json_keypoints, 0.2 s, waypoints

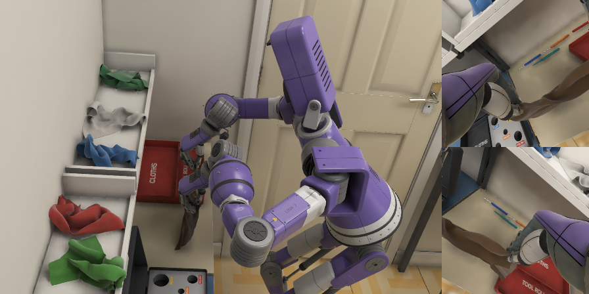R 442 -68 241, -12 -1 -99, 99 3 -12, 0, tips 15 37 126, 23 49 125, 4 51 126, -13 47 121. L 436 116 239, -13 -1 -99, -99 -1 13, 0, tips 14 -39 125, 19 -51 126, 3 -47 125, -12 -47 121. Base. Camera 472 1266 1305, -7 -80 -59, -100 1 9
{"right": {"points": [456.7, -66.5, 359.9, 432.1, -68.1, 242.0, 451.9, -67.4, 239.6], "thumb": [14.5, 37.4, 125.7], "index": [22.9, 49.0, 125.2], "middle": [3.6, 51.2, 125.5], "ring": [-12.5, 46.8, 121.4]}, "left": {"points": [451.9, 116.2, 358.4, 426.2, 115.4, 240.7, 446.1, 115.7, 238.1], "thumb": [14.2, -38.6, 124.7], "index": [18.8, -50.7, 125.5], "middle": [3.0, -47.5, 125.5], "ring": [-12.3, -47.1, 121.5]}, "base": [0.0, 0.0, 0.000]}

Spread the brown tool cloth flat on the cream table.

{"right": {"points": [444.3, -67.7, 389.5, 416.3, -68.5, 272.4, 436.2, -68.1, 269.4], "thumb": [17.2, 60.3, 117.4], "index": [20.0, 37.4, 120.9], "middle": [4.5, 46.3, 122.9], "ring": [-12.5, 47.3, 121.1]}, "left": {"points": [442.3, 116.0, 389.0, 413.2, 115.5, 272.1, 433.5, 115.8, 268.9], "thumb": [17.2, -57.7, 117.8], "index": [19.3, -37.6, 120.0], "middle": [4.4, -41.0, 122.0]}, "base": [0.0, 0.1, 0.000]}
